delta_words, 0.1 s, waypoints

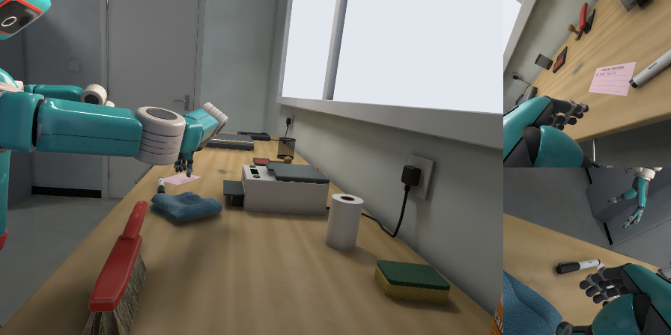R -153 203 771, -3 100 3, -70 -4 71, 35, tips 10 8 82, 14 53 83, 2 53 82, -8 53 80, -18 53 74. L -356 184 936, 4 100 4, -81 6 -59, 63, tips 10 8 81, 14 -68 82, 3 -70 83, -9 -70 81, -18 -67 68. Camera 287, 2 22 97, 100 -9 0

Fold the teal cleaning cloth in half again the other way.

R right 6 down 16 near 5 tipnear 3 tipright 3 open 1t500500500i500501499m500501500r500500500l500501499 L right 0 ccw 1t500499500i500499500m500500500r500500500l500500500
